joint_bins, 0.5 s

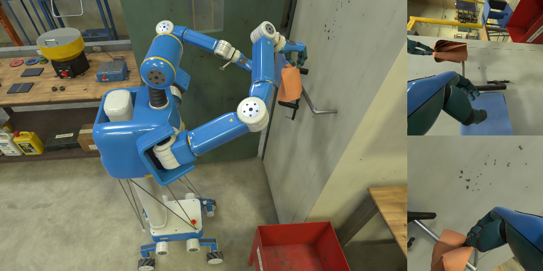R joints 110 24 -53 72 49 -97 64, 636 92 1396, 34 -1 -94, 94 -4 34, 0, tips 19 38 125, 22 52 126, 8 48 124. L joints 47 116 -41 131 73 -24 -7, 539 330 1218, 65 30 -70, -55 82 -17, 34, tips 15 -23 124, 21 -71 125, 4 -72 126. Torso joints 669. Base. Camera 190 -811 1976, 3 69 -73, 100 -8 -4

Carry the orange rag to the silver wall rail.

135 106 127 55 122 166 93 0 128 128 128 128 128 128 128 128 128 128 129 128 129 128 128 129 90 128 128 128 128 128 128 128 128 128 128 128 128 128
